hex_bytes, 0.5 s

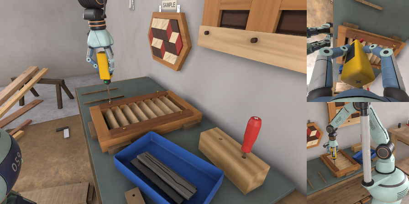R -195 212 692, 4 100 6, 98 -5 19, 37, tips 0 -26 145, 18 11 143, -26 20 145. Base. Camera 1207, 0 47 88, 100 0 0

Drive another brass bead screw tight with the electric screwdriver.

7FD80081D800800800D7B800800800800800800800800800800800800
